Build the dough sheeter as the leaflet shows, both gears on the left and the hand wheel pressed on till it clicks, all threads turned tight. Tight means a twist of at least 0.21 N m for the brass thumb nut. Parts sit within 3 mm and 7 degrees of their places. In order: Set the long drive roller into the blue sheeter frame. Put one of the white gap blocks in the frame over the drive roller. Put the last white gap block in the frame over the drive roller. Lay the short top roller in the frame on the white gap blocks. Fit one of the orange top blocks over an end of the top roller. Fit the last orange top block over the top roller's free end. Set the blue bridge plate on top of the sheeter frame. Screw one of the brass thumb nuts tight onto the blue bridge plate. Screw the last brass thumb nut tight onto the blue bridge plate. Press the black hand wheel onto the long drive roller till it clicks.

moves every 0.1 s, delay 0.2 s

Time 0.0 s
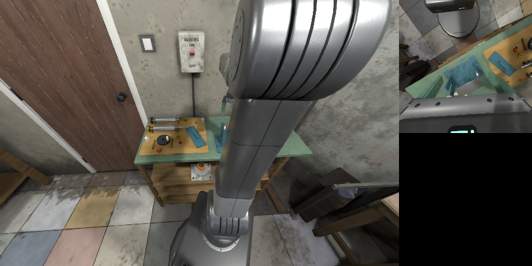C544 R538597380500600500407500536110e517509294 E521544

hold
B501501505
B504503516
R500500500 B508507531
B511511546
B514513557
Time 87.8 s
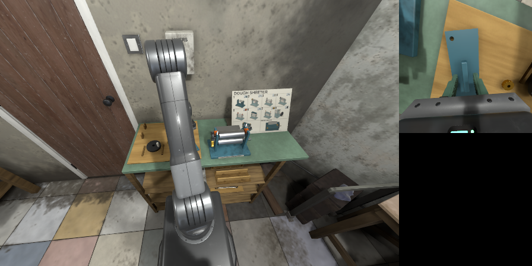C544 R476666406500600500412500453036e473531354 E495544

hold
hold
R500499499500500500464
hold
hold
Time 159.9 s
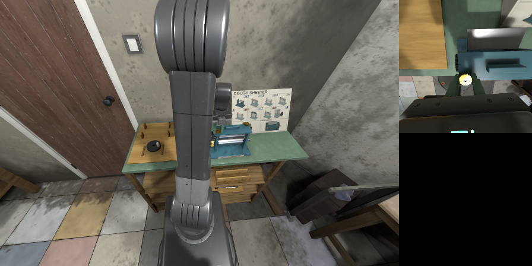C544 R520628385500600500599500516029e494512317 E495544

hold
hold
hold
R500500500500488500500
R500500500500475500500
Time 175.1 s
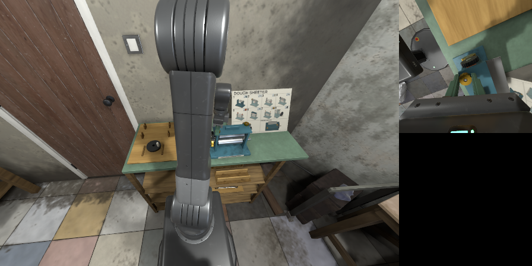C544 R520628385500600500541500591028e494512317 E495544

R500499499500551500500
R500499499500543500500
R500499499500532500510
R500499499500517500508
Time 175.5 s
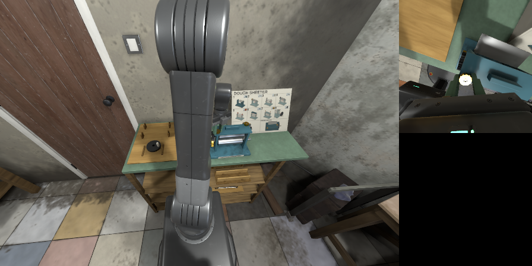C544 R520628385500600500593500536028e494512317 E495544

hold
R499499499500501500500
hold
hold
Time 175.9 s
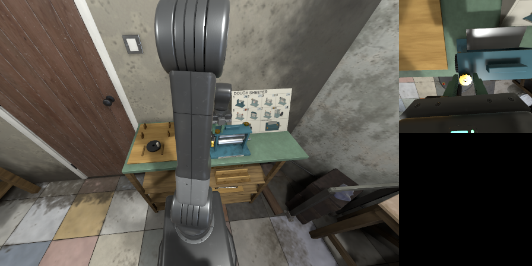C544 R520628385500600500599500515038e494512317 E495544

hold
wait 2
R500499499500488500500
R500499500500474500500
R500500500500462500500
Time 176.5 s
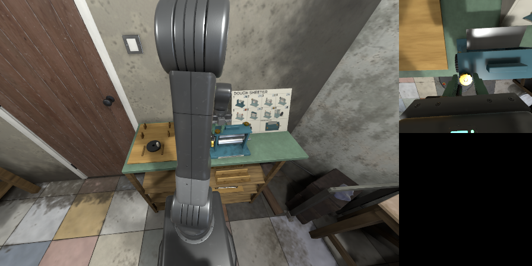C544 R520628385500600500599500517036e494512317 E495544

R500500499500453500500
R500500499500449500500
R500499499500448500500
R499499500500448500500
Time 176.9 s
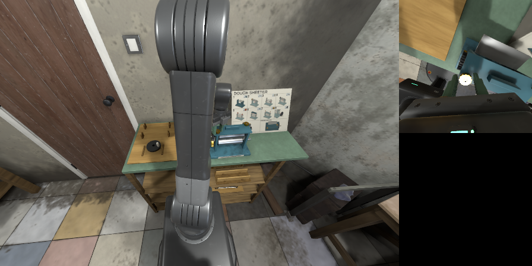C544 R520628385500600500570500571036e494512317 E495544

R499500500500448500500
R500500499500448500500
R500500499500449500500
R500499499500449500500
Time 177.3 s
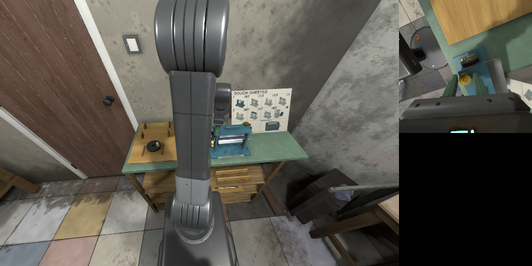C544 R520628385500600500498500600036e494512317 E495544

R500499499500448500500
R500500499500448500500
R499500500500448500500
R499500500500448500500
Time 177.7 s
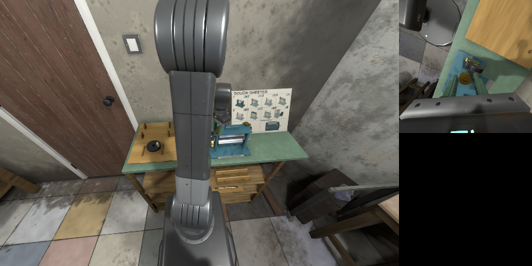C544 R520628385500600500428500569036e494512317 E495544

R500499499500449500500
R500499499500449500500
R500499499500448500500
R500500500500448500500
